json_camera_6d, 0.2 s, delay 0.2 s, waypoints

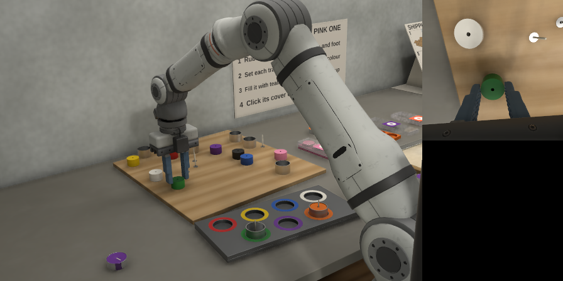R -84 88 1185, 6 94 34, 84 -23 49, 34. Base. Camera 529, -6 -94 -35
{"arm": {"position": [-0.084, 0.088, 1.185], "rotation": [-0.534, -0.261, 0.804, 0.843, -0.230, 0.486], "gripper": 0.034}, "base": [0.000, 0.000, 0.000]}

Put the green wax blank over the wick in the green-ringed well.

{"arm": {"position": [-0.085, 0.082, 1.183], "rotation": [-0.532, -0.263, 0.805, 0.844, -0.233, 0.483], "gripper": 0.031}, "base": [0.000, 0.000, 0.000]}
